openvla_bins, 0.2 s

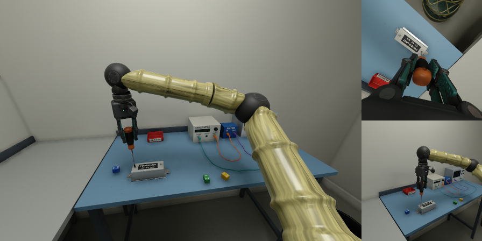R -214 61 532, -1 92 39, -87 19 -45, 31. Base. Camera 483, 0 -92 -39

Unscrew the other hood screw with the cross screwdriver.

128 126 127 127 65 102 49 128 128 128
